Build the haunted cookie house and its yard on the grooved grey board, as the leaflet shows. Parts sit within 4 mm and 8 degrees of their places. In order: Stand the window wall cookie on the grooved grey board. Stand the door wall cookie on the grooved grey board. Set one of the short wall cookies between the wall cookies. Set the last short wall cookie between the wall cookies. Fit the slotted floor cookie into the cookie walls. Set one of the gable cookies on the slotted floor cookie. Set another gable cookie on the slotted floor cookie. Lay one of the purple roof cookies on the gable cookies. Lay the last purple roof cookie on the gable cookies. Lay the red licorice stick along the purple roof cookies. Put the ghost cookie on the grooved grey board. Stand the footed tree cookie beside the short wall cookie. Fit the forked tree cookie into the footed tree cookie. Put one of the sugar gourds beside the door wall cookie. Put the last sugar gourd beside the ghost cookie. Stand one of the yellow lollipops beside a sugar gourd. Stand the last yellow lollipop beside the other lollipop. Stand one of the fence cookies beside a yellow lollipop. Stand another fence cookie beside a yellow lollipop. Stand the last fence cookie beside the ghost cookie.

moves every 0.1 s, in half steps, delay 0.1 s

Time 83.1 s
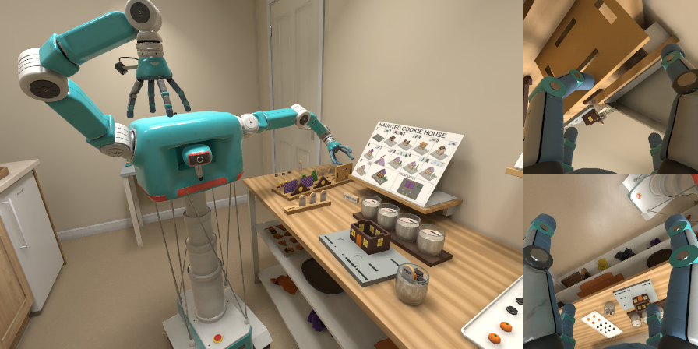C519 R431513427500600500580500560126t500427623i572500623m500572623r428500623e364488425 L606612620540563433586500551125t500570623i531500623m500432623r421500618e542544608

Lt500505499m500495499r490500495
L500498500t500504499r493500496
Lt500505498m500495499r494500497
Lm500495499r495500497
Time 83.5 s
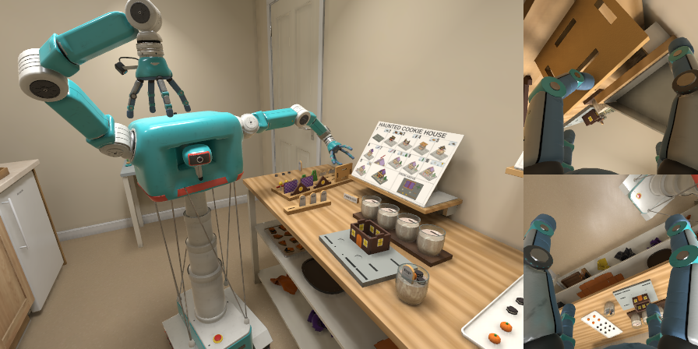C519 R431513427500600500580500560126t500427623i572500623m500572623r428500623e364488425 L606612620540563433586500551126t500576622i531500623m500426622r411500612e542544608

Lt500502499m500496499r495500497
Lm500498499r495500497
L500508500r496500497
L501526501r497500498
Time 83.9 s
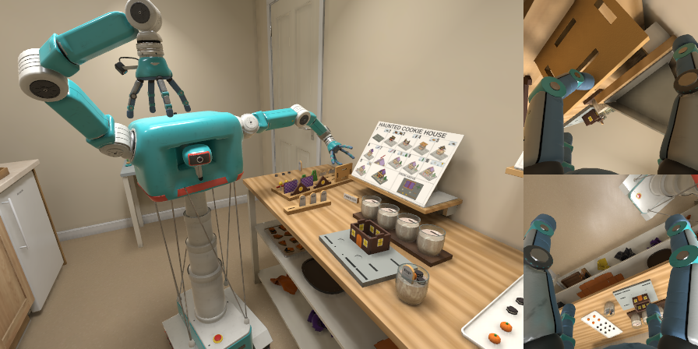C519 R431513427500600500580500560126t500427623i572500623m500572623r428500623e364488425 L606612620540563433586500551126t500578621i531500623m500422621r404500608e542545608

L500542500500498500500r498500498e498536504
L500548500e494540511
L499548501
L500544503
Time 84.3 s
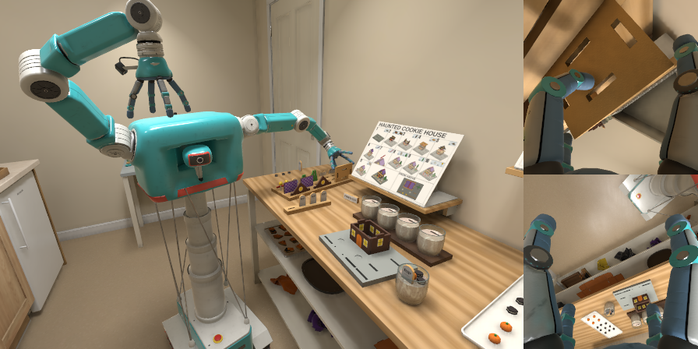C519 R431513427500600500580500560126t500427623i572500623m500572623r428500623e364488425 L606622620540563434586500551126t500578620i531500623m500422621r402500607e541554610

L500542500
L500534500e485538508
L499522501e487526509
L500508503
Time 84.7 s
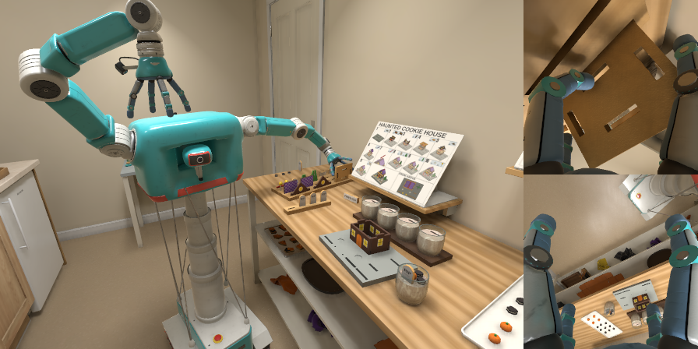C519 R431513427500600500580500560126t500427623i572500623m500572623r428500623e364488425 L606630620540563434586500551126t500578620i531500623m500422621r402500607e538563611

hold
hold
hold
L500496500503500500500
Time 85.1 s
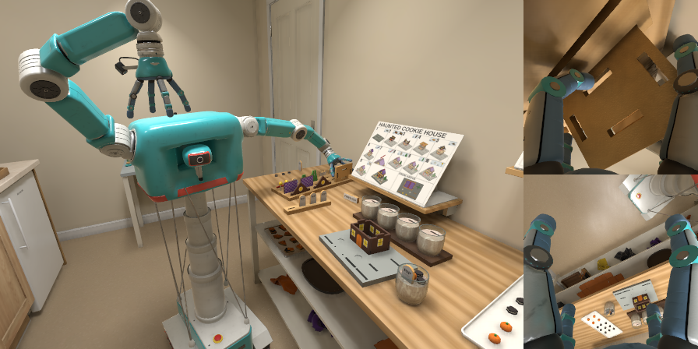C519 R431513427500600500580500560126t500427623i572500623m500572623r428500623e364488425 L606631620540563433586500551126t500578620i531500623m500422621r402500607e538564612

L500496497
hold
hold
hold
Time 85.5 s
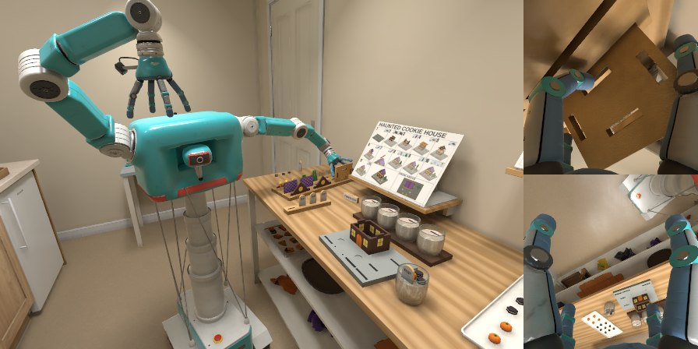C519 R431513427500600500580500560126t500427623i572500623m500572623r428500623e364488425 L606630620540564434586499552126t500578620i531500623m500422621r402500607e539562611

Lt500491503m500505503
Lm500504501
Lm500503501
hold
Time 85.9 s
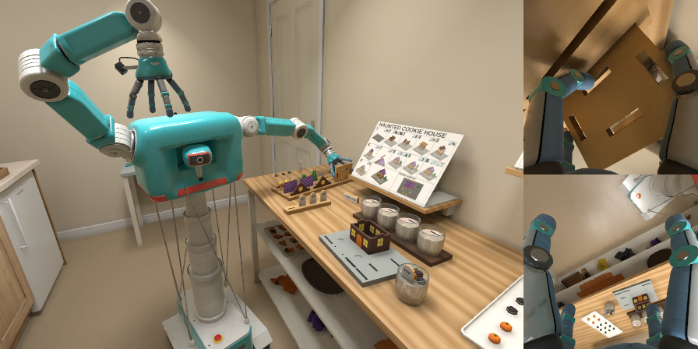C519 R431513427500600500580500560126t500427623i572500623m500572623r428500623e364488425 L606630620540564434586499552126t500571623i531500623m500426622r402500607e539562611

Lt500498500m500502500
Lt500498500
Lt500497500m500503500
Lm500503501
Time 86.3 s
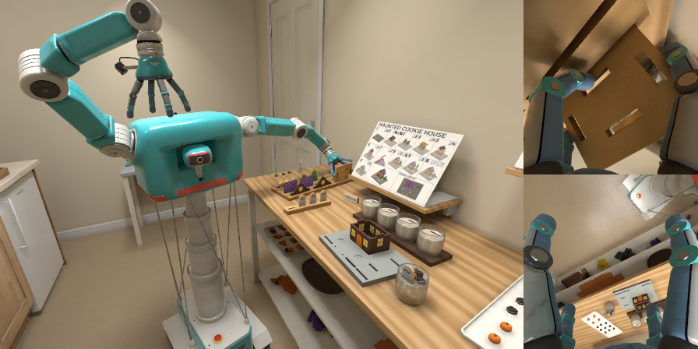C519 R431513427500600500580500560126t500427623i572500623m500572623r428500623e364488425 L606630620540564434586499552126t500570623i531500623m500428622r402500607e539562611

Lt500497501m500504501
Lt500497502m500505501
hold
Lt500496503m500505501
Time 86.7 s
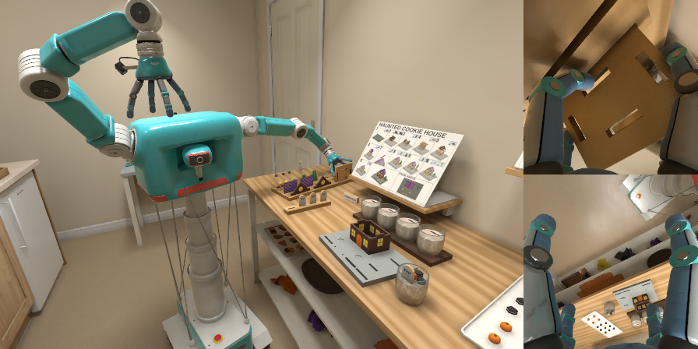C519 R431513427500600500580500560126t500427623i572500623m500572623r428500623e364488425 L606630620540564434586499552126t500570623i531500623m500429622r402500607e539562611

L500496500
L500486500
L500476500
L500468500
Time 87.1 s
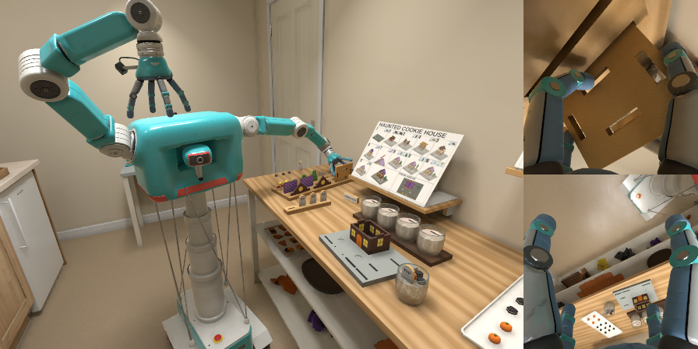C519 R431513427500600500580500560126t500427623i572500623m500572623r428500623e364488425 L606628620540564434586499552126t500570624i531500623m500429622r402500607e539559611

L497462500
L497444500499502501500
L500422500
L500402500
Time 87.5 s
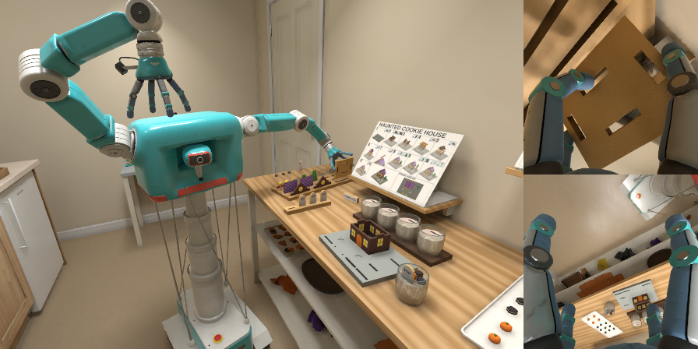C519 R431513427500600500580500560126t500427623i572500623m500572623r428500623e364488425 L606617620539564434586500551126t500569625i531500623m500428622r402500607e540547611

L493392498
L467408490501500501500
L435436478
L411466467
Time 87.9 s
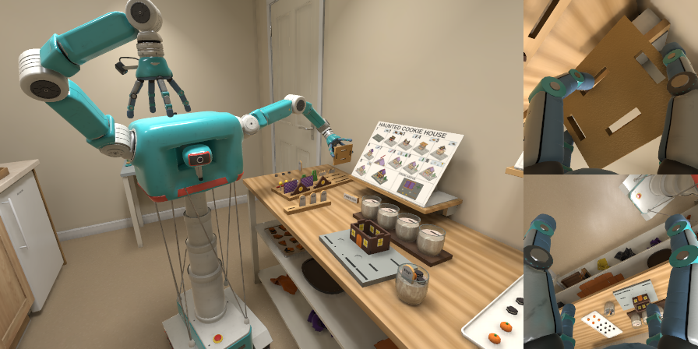C519 R431513427500600500580500560126t500427623i572500623m500572623r428500623e364488425 L599599617540564435585500552126t500569625i531500623m500428622r402500607e533523613

L399488462
L395498460e438430512
L395498460
L395498460499500501500
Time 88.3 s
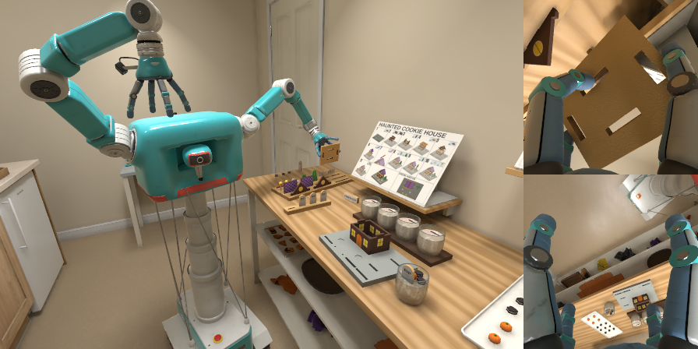C519 R431513427500600500580500560126t500427623i572500623m500572623r428500623e364488425 L577597609540564434585500552126t500569625i531500623m500428622r402500607e520507616

L401498465
L425500473
L451498482
L475498490
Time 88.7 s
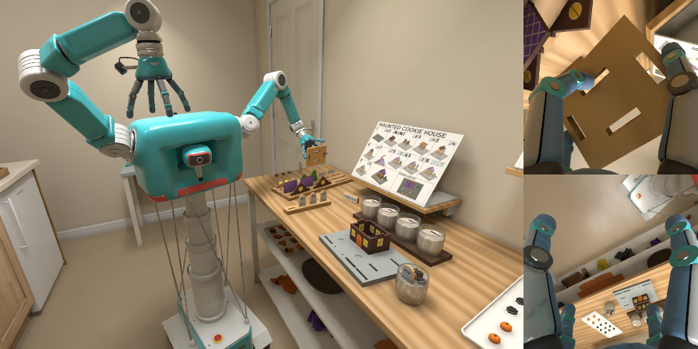C519 R431513427500600500580500560126t500427623i572500623m500572623r428500623e364488425 L561597603540564434585501552126t500569625i531500623m500428622r402500607e512500616

L490498498500500503500
hold
hold
hold
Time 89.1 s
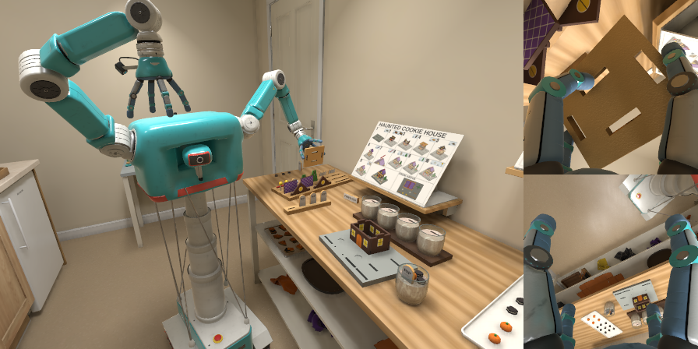C519 R431513427500600500580500560126t500427623i572500623m500572623r428500623e364488425 L560598602539564434585502552126t500569625i531500623m500428622r402500607e511499616

B506500495
B516500486
L504498496500500500500 B526499474
L506498489 B536499464
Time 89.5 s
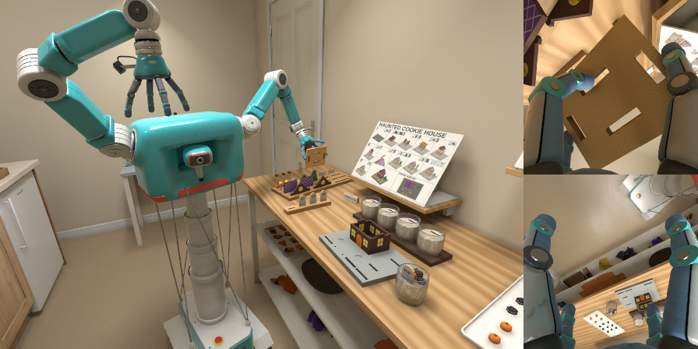C519 R430513422500600500582500557126t500427623i572500623m500572623r428500623e364488421 L565598593537564433587502549126t500569625i531500623m500428622r402500607e518500608

R500500494 B546499456
B554498448
B561497441
L502496493 B564497437
